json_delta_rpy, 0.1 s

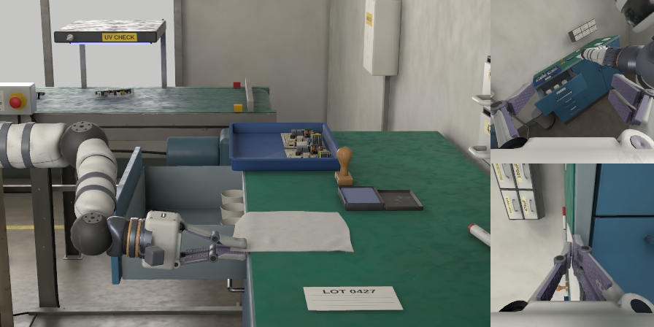R -202 -793 853, 0 -99 -10, 0 10 -99, 2. L 357 7 1090, -36 -93 -11, -83 37 -41, 120. Camera -1438 -782 1322, 97 -2 -26, -2 -100 0

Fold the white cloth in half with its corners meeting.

{"right": {"position": {"x": 1.6, "y": -0.3, "z": 2.0}, "rotation": {"roll": 0.3, "pitch": 5.6, "yaw": 1.0}, "grip": 0.00}}
